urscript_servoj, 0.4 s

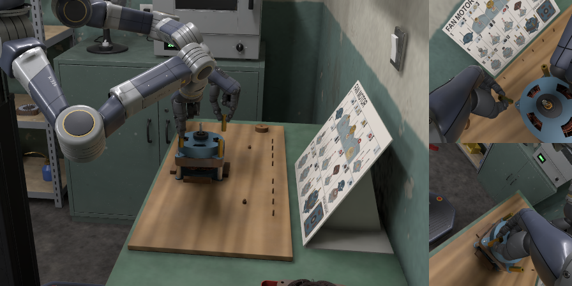R joints 32 60 -65 84 89 -93 -63, 445 -65 154, 1 0 -100, -33 94 -1, 0, tips 15 37 124, 16 59 125, 7 45 64, -10 42 56, -22 42 51. L joints 30 76 -88 95 45 -70 56, 549 58 154, 1 -1 -100, -98 21 -1, 1, tips 15 -35 124, 16 -56 125, 6 -45 63, -10 -43 56, -22 -42 51. Torso joints 645. Base. Camera 635 -1278 643, -8 92 -39, 100 9 2
servoj([0.5543, 1.0450, -1.1321, 1.4735, 1.5607, -1.6191, -1.0960]) # right
rq_move(255) # right
set_thumb([0.015, 0.037, 0.124]) # right
set_index([0.016, 0.059, 0.125]) # right
set_middle([0.007, 0.045, 0.064]) # right
set_ring([-0.010, 0.042, 0.056]) # right
set_little([-0.022, 0.042, 0.051]) # right
servoj([0.5294, 1.3188, -1.5329, 1.6505, 0.7923, -1.2271, 0.9795]) # left
rq_move(253) # left
set_thumb([0.015, -0.035, 0.124]) # left
set_index([0.016, -0.056, 0.125]) # left
set_middle([0.006, -0.045, 0.063]) # left
set_ring([-0.010, -0.043, 0.056]) # left
set_little([-0.022, -0.042, 0.051]) # left
set_torso([0.645])
set_base([0.000, 0.000, 0.0000])

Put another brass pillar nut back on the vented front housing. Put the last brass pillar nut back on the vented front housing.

servoj([0.5281, 1.0459, -1.1372, 1.4741, 1.5816, -1.6404, -1.1243]) # right
set_thumb([0.017, 0.053, 0.118]) # right
set_index([0.019, 0.043, 0.119]) # right
set_little([-0.021, 0.041, 0.052]) # right
servoj([0.5016, 1.3142, -1.5297, 1.6634, 0.7563, -1.3039, 1.0861]) # left
rq_move(255) # left
set_thumb([0.017, -0.051, 0.118]) # left
set_index([0.019, -0.039, 0.118]) # left
set_middle([0.006, -0.045, 0.062]) # left
set_ring([-0.011, -0.043, 0.056]) # left
set_little([-0.022, -0.042, 0.050]) # left
set_base([0.000, 0.000, 0.0001])
